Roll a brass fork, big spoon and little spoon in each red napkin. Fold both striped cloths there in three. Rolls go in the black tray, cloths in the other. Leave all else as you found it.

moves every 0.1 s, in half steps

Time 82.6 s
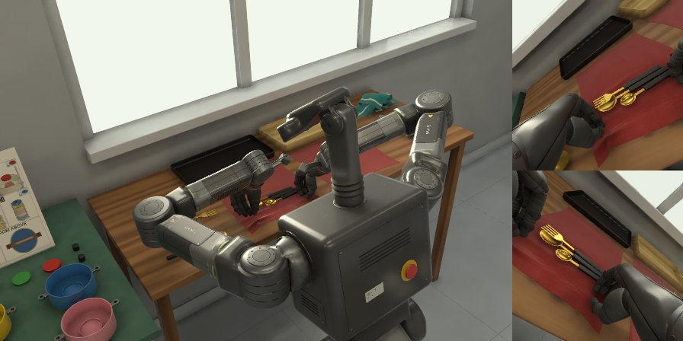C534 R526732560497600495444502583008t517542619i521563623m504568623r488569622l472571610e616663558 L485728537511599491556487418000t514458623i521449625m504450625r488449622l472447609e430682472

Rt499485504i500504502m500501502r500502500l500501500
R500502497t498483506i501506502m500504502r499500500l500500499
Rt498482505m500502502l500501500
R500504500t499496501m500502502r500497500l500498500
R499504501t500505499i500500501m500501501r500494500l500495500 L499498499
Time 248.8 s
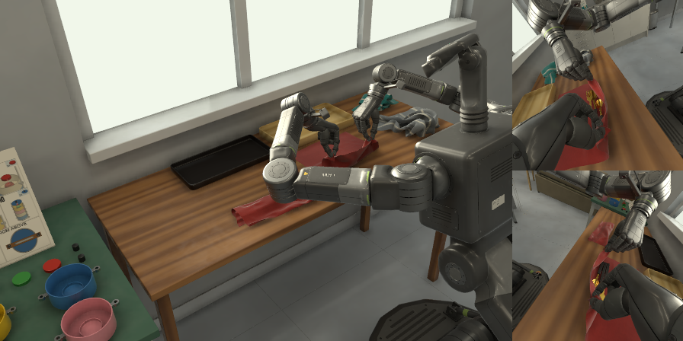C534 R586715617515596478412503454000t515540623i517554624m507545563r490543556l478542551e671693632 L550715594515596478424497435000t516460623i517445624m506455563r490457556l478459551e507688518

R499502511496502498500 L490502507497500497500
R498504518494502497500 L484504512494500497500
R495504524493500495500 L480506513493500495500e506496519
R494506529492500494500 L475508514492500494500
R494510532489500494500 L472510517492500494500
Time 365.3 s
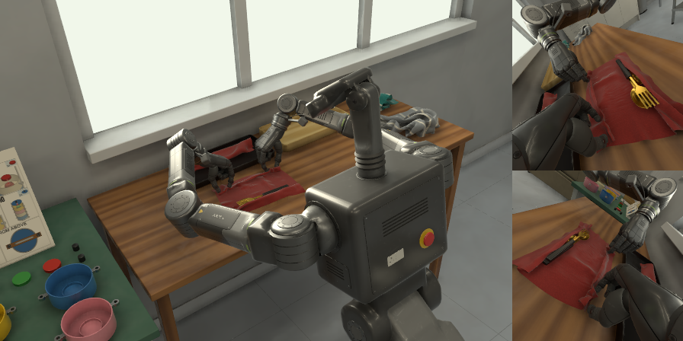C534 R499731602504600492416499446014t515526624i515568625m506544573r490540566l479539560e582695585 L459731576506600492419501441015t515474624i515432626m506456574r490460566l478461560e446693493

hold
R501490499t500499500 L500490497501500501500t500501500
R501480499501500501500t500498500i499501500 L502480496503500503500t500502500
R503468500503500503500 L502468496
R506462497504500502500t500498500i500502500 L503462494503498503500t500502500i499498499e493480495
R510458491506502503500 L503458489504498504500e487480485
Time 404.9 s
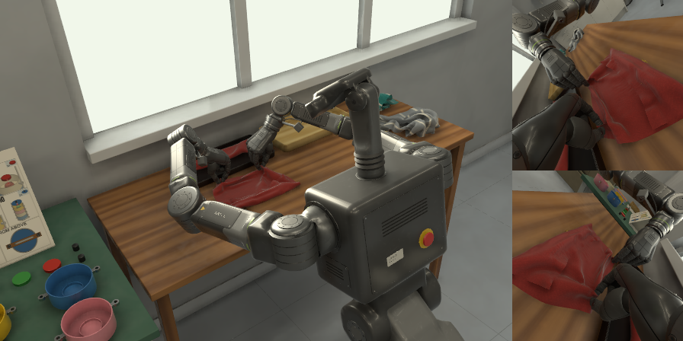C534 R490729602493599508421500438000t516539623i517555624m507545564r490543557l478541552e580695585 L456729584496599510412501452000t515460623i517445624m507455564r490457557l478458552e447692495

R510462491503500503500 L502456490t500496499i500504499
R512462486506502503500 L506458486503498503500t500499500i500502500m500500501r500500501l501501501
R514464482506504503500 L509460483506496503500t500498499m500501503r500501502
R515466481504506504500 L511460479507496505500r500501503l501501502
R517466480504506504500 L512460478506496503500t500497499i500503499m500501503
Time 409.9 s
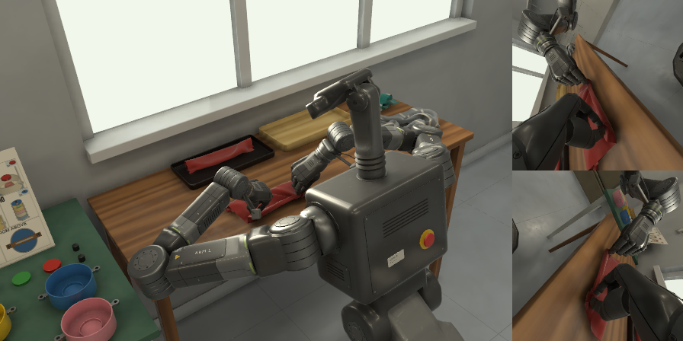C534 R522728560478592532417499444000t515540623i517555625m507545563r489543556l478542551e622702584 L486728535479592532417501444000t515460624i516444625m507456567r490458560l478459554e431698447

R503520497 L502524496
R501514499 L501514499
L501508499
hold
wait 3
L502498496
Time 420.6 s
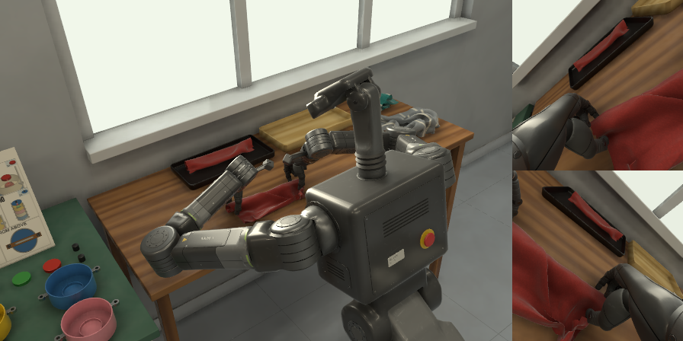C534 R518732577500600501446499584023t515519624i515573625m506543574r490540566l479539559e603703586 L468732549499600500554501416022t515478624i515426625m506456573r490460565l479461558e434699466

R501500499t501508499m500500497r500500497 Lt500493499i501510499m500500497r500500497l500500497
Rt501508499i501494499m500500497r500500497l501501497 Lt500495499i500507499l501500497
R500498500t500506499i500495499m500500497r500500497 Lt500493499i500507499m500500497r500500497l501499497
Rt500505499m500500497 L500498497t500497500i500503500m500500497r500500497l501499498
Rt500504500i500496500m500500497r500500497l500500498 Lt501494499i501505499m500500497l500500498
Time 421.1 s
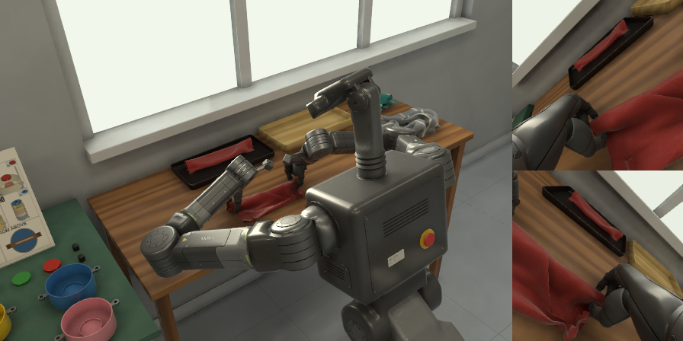C534 R518732577500600500446500584008t516530623i516562623m506543569r490540561l479540555e603703586 L468732549499600500554501416011t515472623i516436624m506456569r490460561l479460555e434699466

R500498497t500504500m500500497l500500498 Lt500496500m500500497r500500497l500500498
R500500497t500501500i500499500m500500497r500501497l500500498 L501500499t500498500i500501500m500500497r500499498l500499498
Rm500501498l500501498 Lt499501501i499498501m500499499l500499499
Rt500498501i500501501m500501500r500502500l500501500 Lm500500501r499499501l500500501
R501500499i499502501m500501502l500500501 L501502499m500500503r499499502l500500502
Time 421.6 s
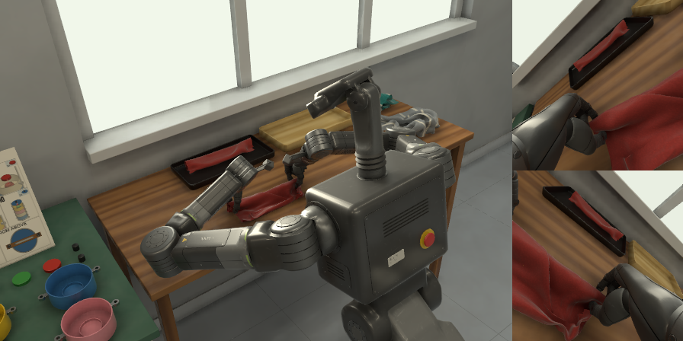C534 R518732577500600501446499584004t515533623i516560624m506544565r490541558l478541552e602703585 L468732549499600501554501416006t515468623i516437624m506456566r490459559l479460553e434699465

Rt500497501i499502501m500500503r500500503l500499503 Lm500500503r500500503l500501503
R501502499m500500504 Lt500502501m500500503r500500503
Rt500497501m500500502 L501500499
R503500500t500497501i500503501m500500502r500500502l501500502 Lt500504501i500498501m500500502r500500502l500500502
Rt500495501i500505501m500501503r500499505l500500503 Lt500505501i500496501m500501503r500501503
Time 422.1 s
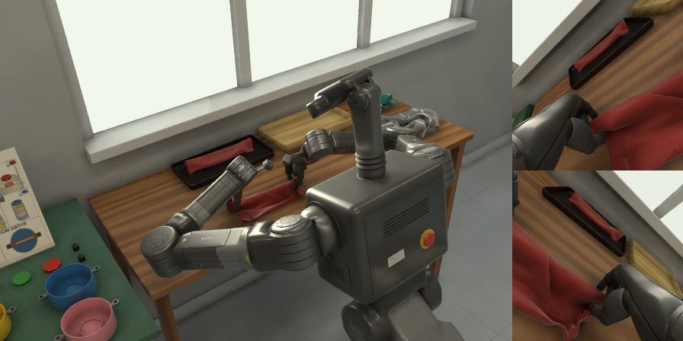C534 R518732577500600501446499584006t515531623i516562625m507544569r490541561l479540556e602703586 L468732549499600501554501416007t515468624i516437625m507457570r490459563l478460557e434699465

Ri499506501m500501504 Lt500506501m500501504r500501503
Rt499495501m500500502 Li499496501m500500502r500500502l500500502
Ri499505501m500500502r500500502l500500501 Lt500505500i499496500m500499502r500500502
Rt499496501l501499502 Lt500505500r500500501
R501502499m499500502 Li499497500l501500501
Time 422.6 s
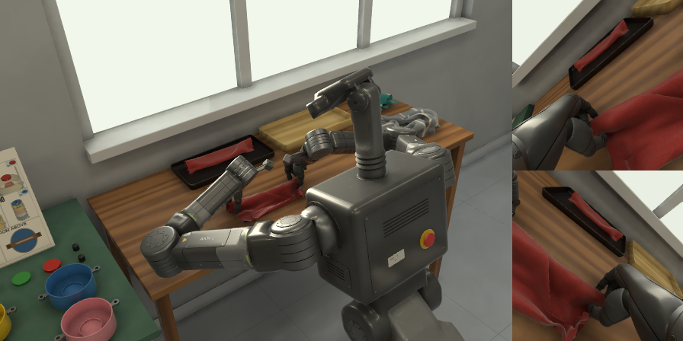C534 R518732577500600501446499584013t515527624i515567625m506544573r490540566l479539559e603703586 L468732549499600501554501416014t515474624i515433625m507457574r490460566l478460559e434699465

Rt500497501 Lt500504501
R501502499t500503500i500497500m500499501r500500499 Lt500500501i499500500
R501500499t501508498i501492498m500499499r500500498l500500498 Lt501495499i501505499m500500499r500500499l500500499
Rt501511497i501489497m500500497r500500497 Lt501490498i502510498m500500497r500500497l500500497
Rt501506499i501494499m500500497r500500497l501500497 L500500500
Rt500505499i500496499m500500497r500500497 Lt500493499m500500497r500500497
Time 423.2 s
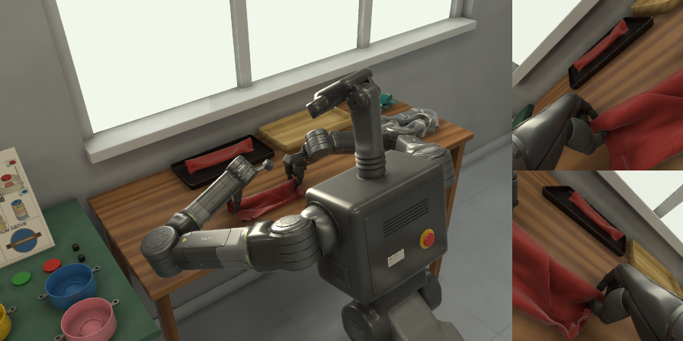C534 R518732577500600500446500584001t516536622i516558624m506544571r491540564l479539557e602703586 L468732549499600500554501416004t516467623i516440624m507456571r490460564l479460557e434699466

Ri500497499m500500497r500500497l501501497 Lt500495499i500504499m500500497r500500497l501499498
Rt500504499i500496499m500500497r500500497 Lm500500497l501499498
Rt500501500i500499500m500500497r499500497l500500498 Lt500497499i500503499m500500497r500500497l501499498
R501500499t500499501i500502501m500500497l500500498 L501500499m500500497r500500497l500500498
Rt500498501r499501499l500501499 Lt500499500i500501500m500500497l500500498
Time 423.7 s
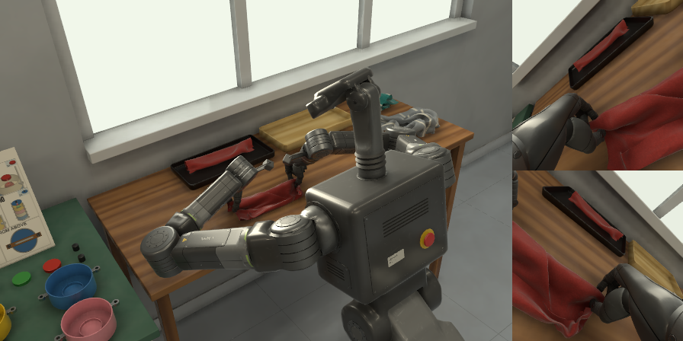C534 R518732577500600501446499584000t516537623i516557624m506544566r490540559l479540554e603703586 L468732549499600500554501416000t516463622i516443623m507456566r490460559l479459554e434699466

Rt500498501m500500501r500502500l500501500 L501502499t500501501i500499501m500500497r500499498l500500498
R501502499i500502501m500500502r500501501l500500502 Lt500502501m500499499
Rt499498501i499502501m500500503r500500502 Li500498501m500499501r499498500l500500501
R501500499t500498501m500500503r500500503l500499502 Li499498501m500500503r500499502
Rt500497501r500500502 Lt500499500i500501500
Ri500502501m500500502r500500502l500500502 Lm500500501
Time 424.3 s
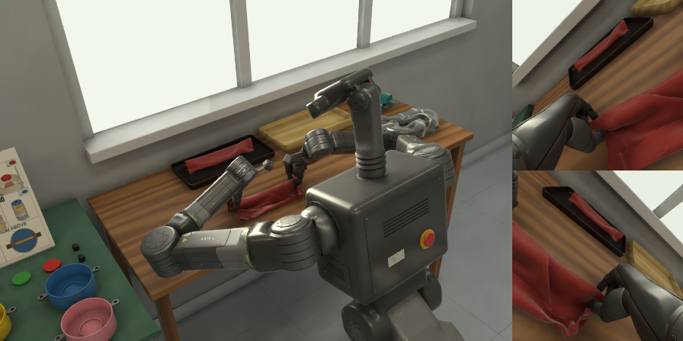C534 R518732577500600501446499584001t515536624i516559625m506544569r490541562l478540556e603703585 L468732549499600501554501416000t516464623i516442624m507456566r490458559l478459554e434699466

Rm500500502r500499503 Lt500496499i500504499m500500499r500499499l500500499
Rm500500502l500500502 Lt500495499i500505499m500500497r499499498l500499498
Rt500501500i500499500m500500504r500500503l501499503 L500500497r499499497
R501500499t500505499i500495499m500500501r500501500l501500501 Lt501495499i501505499m500499498
Rt500509497i501491497m500500497r500500497l501500497 Li501506498m500499498r500499498l500500499
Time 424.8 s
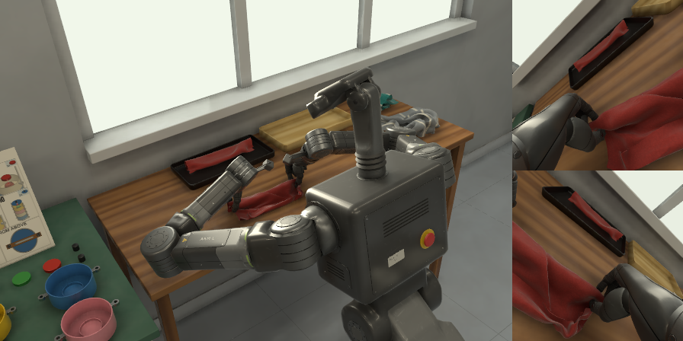C534 R518732577500600501446499584000t516536624i516558625m507544573r490540566l479539559e603703586 L468732549499600501554501416000t515462623i516444624m507456564r490457557l478458552e434699465

R501498499m500500497r500500497l501500497 Lt501494498
Rt500507498m500500497r500500497l501500497
R499498499m500500497r500500497l500500498 L501500499
Rl500500498
R501500499m500500497r500500497l500500498
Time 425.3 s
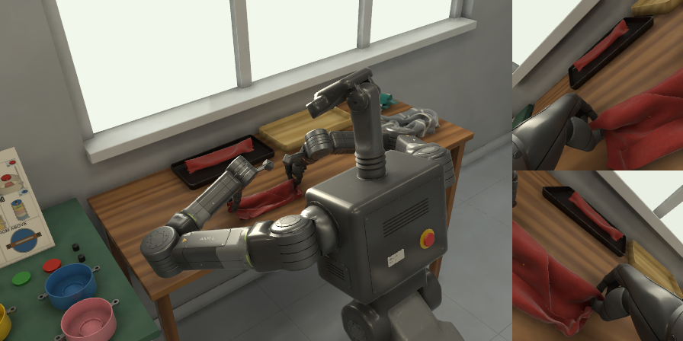C534 R518732577500600501446499584000t515539623i516555624m507544568r490540560l479539554e602703585 L468732549499600500554501416000t516461622i516445624m507455563r490457556l478458551e434699465

Rm500500497r500500497l500501498
R501502499i501494498m500500497l500501498
Rm500500497r500501498l500501498 L501500499
R501500499m500501498
Rm500501498l500501499
Rr499501499
hold
Rr499501499
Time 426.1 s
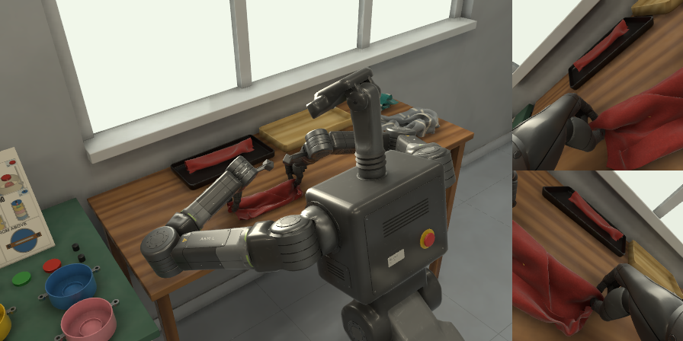C534 R518732577500600501446499584000t515539623i516556624m507545563r490543556l478541551e603703585 L468732549499600501554501416000t516461622i516445624m507455563r490457556l478459551e434699465

Rr500502499
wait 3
R501496499t501508497i502492497 L501498499t500493498i501506498
R501494499i502491497 L501496499i501507498
R501490499i501491497 L501490499
R501486499 L501486499
R501484499t500509497 L501484499t501492498i502508497
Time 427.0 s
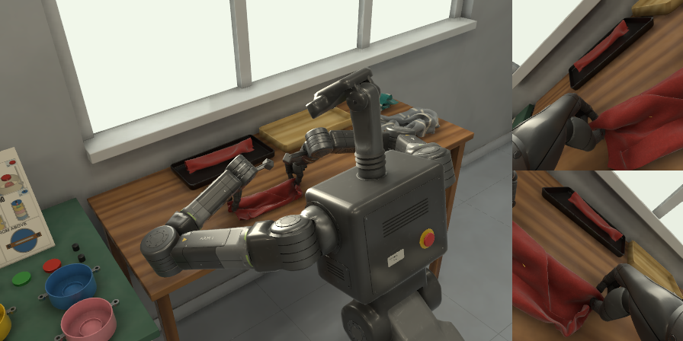C534 R518731577500600500446500584000t516539623i517555624m507545563r490543556l478541551e602703586 L468732549499600500554501416000t516461623i516445624m507455563r490457556l478459551e434699466

R500482497 L501482499
R499482499 L500482500i501508497
R500482500 L500482500t500491497
R503484500 L501484499i501509497
R501484499 L501482499
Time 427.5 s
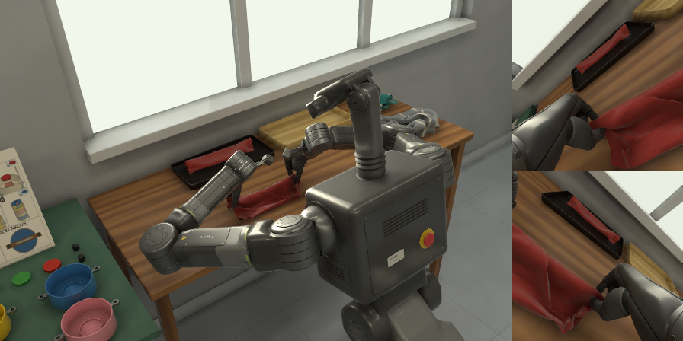C534 R518728577500600501446499584000t516539623i516555624m507545563r490543556l478541551e601701586 L468728549499600500554501416000t516460623i516445624m507455563r490457556l478458551e434697466

R501484499 L501482499
R501482499 L500482500
R501482499 L501484499
R501482499 L501482499
R501484499 L501482499
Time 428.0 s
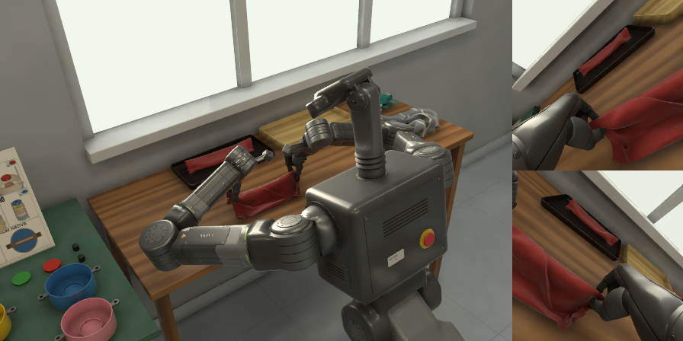C534 R518723577500600501446499584000t516539623i516555624m507545563r490543556l478541551e600699587 L468724549499600500554501416000t516460623i517445624m507455563r490457556l478458551e433696467

R501484499 L500482500
R501484499 L500486497
R501484499 L500486497
R501488499 L501488499
R501490499 L501490499
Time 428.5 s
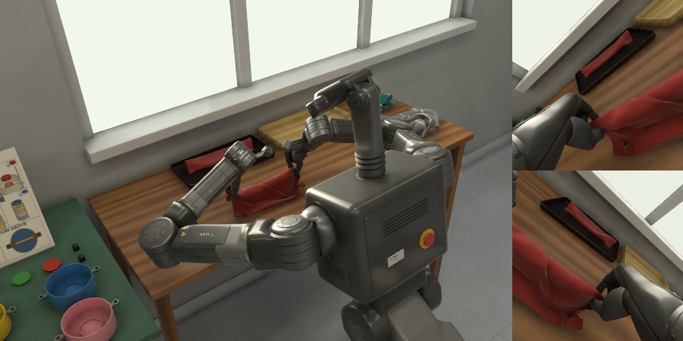C534 R518720577500600501446499584000t516539623i516555624m507545563r490543556l478541551e600698587 L468721549499600500554501416000t516460623i517445624m507455563r490457556l478458551e433694468

L501494499
hold
hold
hold
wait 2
R500492500501500501500 L500492500
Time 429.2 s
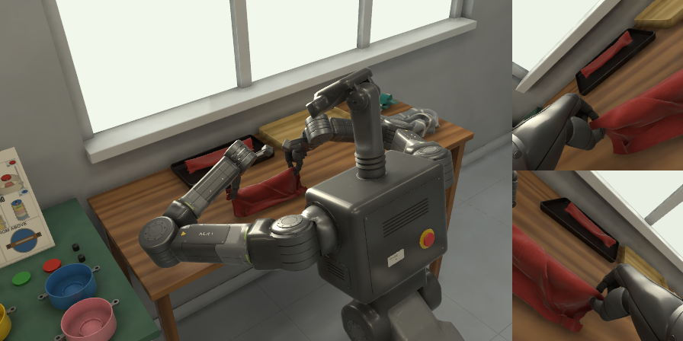C534 R518720577500600501446499584000t516539623i516555624m507545563r490543556l478541551e599698587 L468720549499600500554501416000t516460623i517445624m507455563r490457556l478458551e433694468

R500486503 L500486500
R498478504501498501500 L500478503503500500500
R498472507501498501500 L500474503
R497466508504498502500e497478506 L501468504504498502500
R497464511504498502500e502464509 L501464504
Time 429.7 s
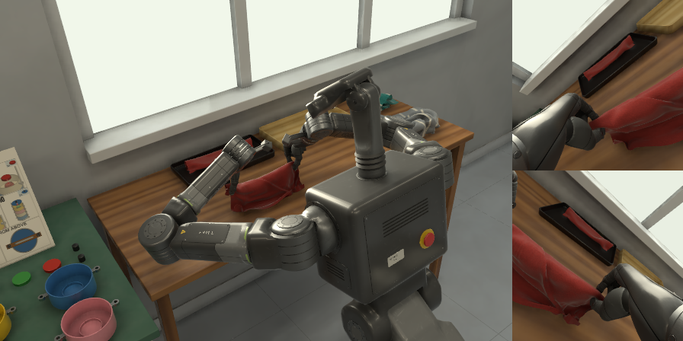C534 R517715579499600502445497584000t516539623i516555624m507545563r490543556l478541551e599695588 L467715550499600502554502416000t516460623i517445624m507455563r490457556l478458551e433692469

R495464512503496503500e507458507 L500464506504498502500
R492464515503496503500e505466506 L497464508503498503500
R492468518506498503500e503478503 L494468511503498503500
R489472521507498505500 L492470515506498503500
R486478523507498505500 L489474518507498505500
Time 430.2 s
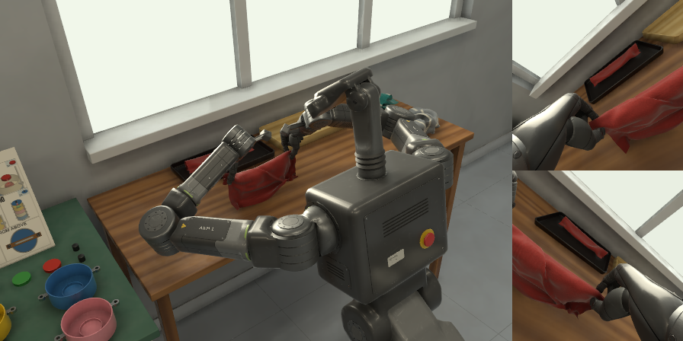C534 R515707583496600506443493582000t516539623i516555624m507545563r490543556l478541551e600687589 L466708553497600505556506417000t516460623i517445624m507455563r490457556l478458551e434688472

R486480526508498506500 L489478521508498506500
R486482526508498506500 L488482522508498506500
R484482528508500506500 L486482523508498506500
R484482528507498505500 L486482523507498505500e501488507
R485484525507498505500 L486482523507498505500
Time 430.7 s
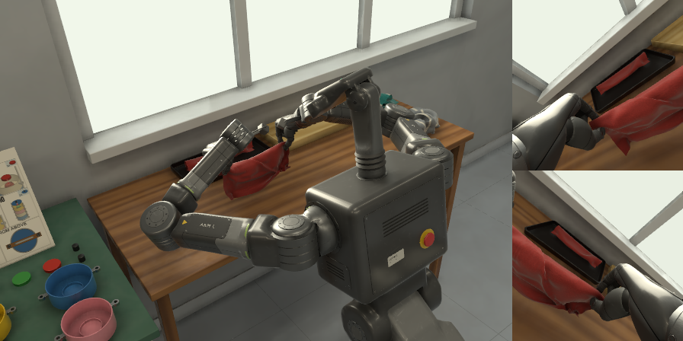C534 R511703590492599511443486581000t516539623i516555624m507545563r490543556l478541551e599686589 L463703558492599511557513419000t516460623i517445624m507455563r490457556l478458551e434686474

R487484525507498505500 L488482522508498503500
R488484522505500506500 L488484519507498505500
R489486518504500504500 L491488514506498503500
R492490512504500504500 L495490510506500503500
L498494504
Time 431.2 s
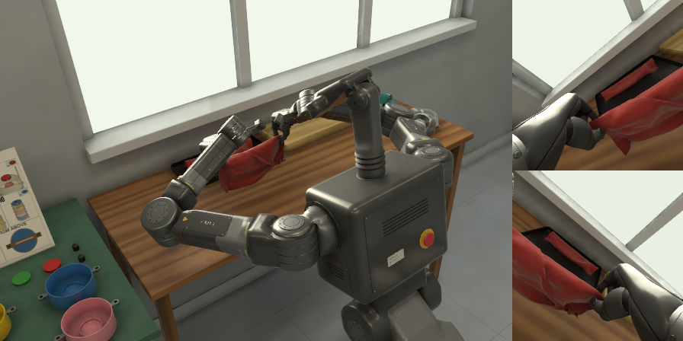C534 R507700596488598516443480580000t516539623i516555624m507545563r490543556l478541551e598686589 L459700564489598516557519420000t516460623i517445624m507455563r490457556l478459551e435685476

L500496500501500501500
hold
hold
hold
hold
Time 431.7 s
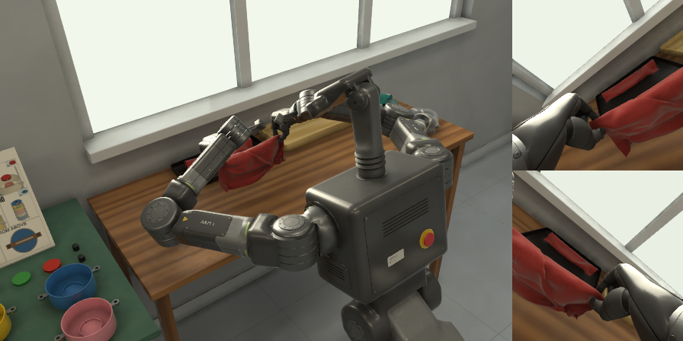C534 R507700596488598516443479579000t516539623i516555624m507545563r490543556l478541551e599686589 L459700564489598517557520421000t516460623i517445624m507455563r490457556l478458551e435685476

hold
hold
hold
hold
R497498506 L497498506
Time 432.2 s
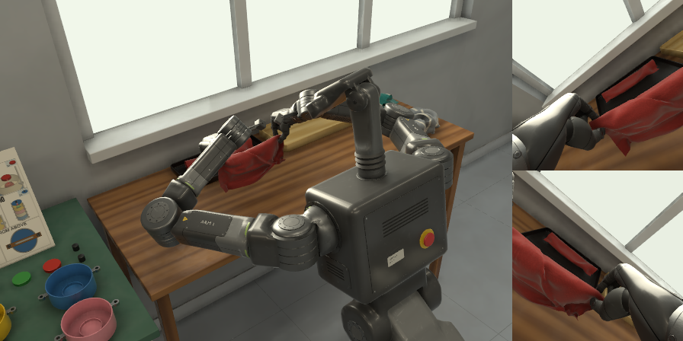C534 R507700596488598516443480579000t516539623i516555624m507545563r490543556l478541551e599686589 L459700564489598517557520421000t516460623i517445624m507455563r490457556l478458551e435685476

R492498512503500500500 L492498512501500501500
R485498522504500502500 L485500522503500503500
R480500529506500503500 L480500529506502503500
R477500534506500503500e489498499 L477500534506502503500
R475502538506502503500e486496499 L474500537506502503500
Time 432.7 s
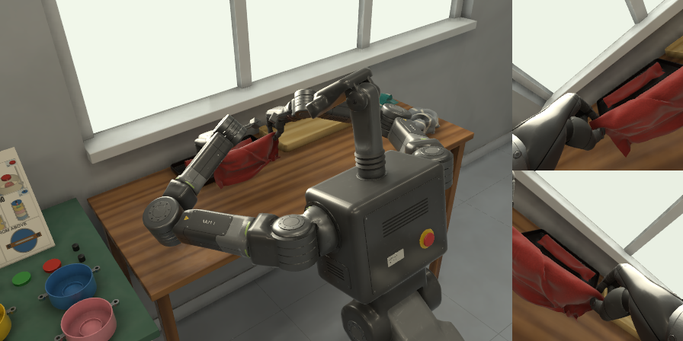C534 R502701603486597520443476579000t516539623i516555624m507545563r490543556l478541551e597686589 L454701571487597519556523421000t516460623i517445624m507455563r490457556l478458551e436686477

R474498540507502505500 L471500540507500505500
R474500540 L474500540507500505500
R474500540507500505500 L474500540507500505500
R474500540507502505500 L474500540505502506500
R474500540507502505500 L473502538505502506500
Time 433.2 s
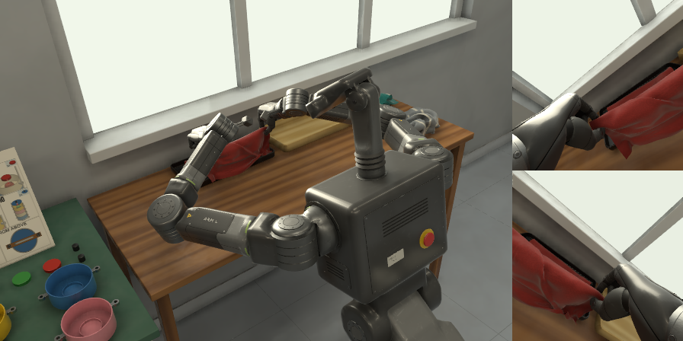C534 R495701614484596524445471578000t516539623i516555624m507545563r490543556l478541551e593686589 L447701582483596524554529421000t516460623i517445624m507455563r490457556l478458551e437687481

R473500538506502503500 L473502538507502505500e508498515
R474502540507502505500 L473500538
R474500540507502505500 L474500540507500505500
R474502540507500505500 L474502540507500505500
R474504540507500505500 L474504540507500505500
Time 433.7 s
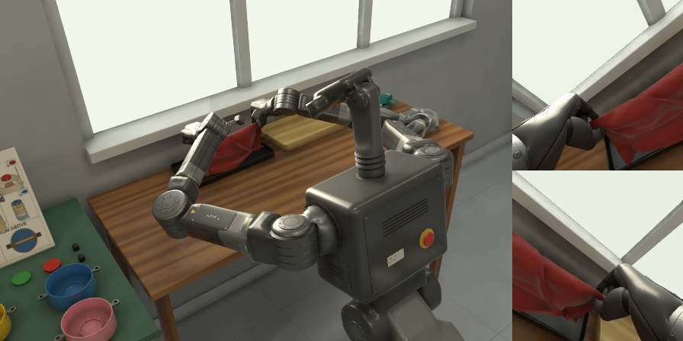C534 R488702624481594529447466577000t516540623i516555624m507545563r490543556l478541551e587687588 L441702591480594528553534422000t516460623i517445625m507455563r490457556l478458551e440687485

R474506540507500505500 L474504540507500505500
R474506540505500506500e478498496 L475504538507500505500
R474504537505500506500 L473504538507500505500
R475504538507500505500 L473504538507500505500
R474506540507500505500 L474506540507500505500
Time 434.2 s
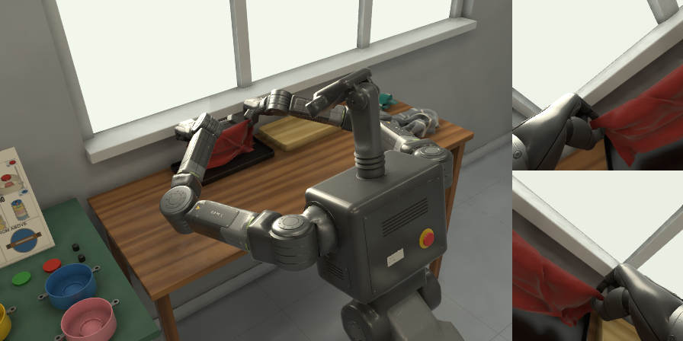C534 R481704635478591534448460575000t516540623i516555624m507545563r490543556l478541551e582687586 L433704603477592533551540424000t516460623i517445625m507455563r490457556l478459551e443688491

R474510537507500505500 L476512536507500505500
R483518526503500503500 L483520526504500502500
R491526514500500500500 L491526514500500500500e509504510
R498526504499500499500 L498524504499500499500
R500520500499500499500 L499518499499500499500
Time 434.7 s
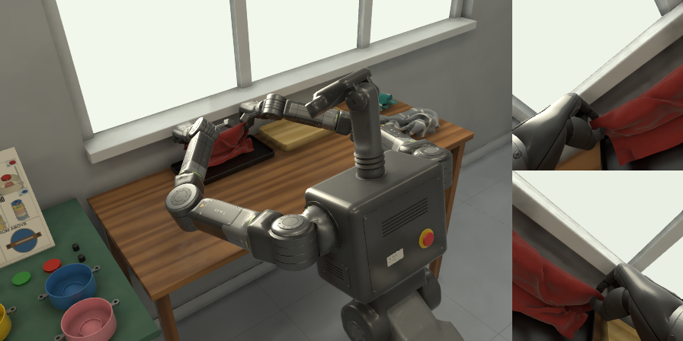C534 R477710640477591534448459575000t516540623i516555624m507545563r490543556l478541551e577690585 L429710608477591534551541425000t516460623i517445625m507455563r490457556l478458551e446689494

R501508499 L500510497
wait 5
R503496497
hold
hold
hold
R503500497499500499500 L502500496
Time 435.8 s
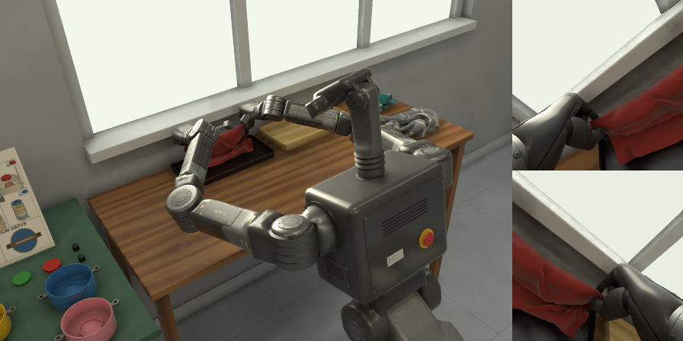C534 R477711640477591534448459575000t516540623i516555624m507545563r490543556l478541551e577690585 L429711608477591534551541425000t516460623i517445625m507455563r490457556l478458551e446690494

R504504496 L503504494499500499500
R506510495496500498500 L505510493496500498500
R505514493496502498500 L505514493494500497500
R506516492494502497500 L508516490494500497500
R508518488493500495500 L508518488493500495500
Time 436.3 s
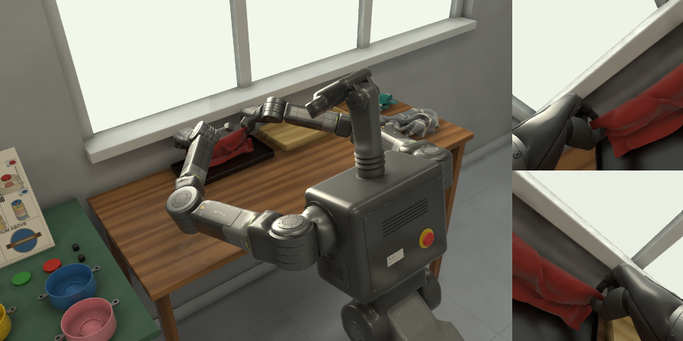C534 R478715639480593531448463577000t516540623i516555624m507545563r490543556l478541551e577691584 L430715606479593530552537423000t516460623i517445625m507455563r490457556l478458551e446691494

R512518486490500495500 L509516486492500494500
R511514485490500495500 L511514485492502494500
R511512485490500492500 L512512484492502494500
R511512482490500492500 L511512482489500494500
R511510482488500492500 L509510483488498492500
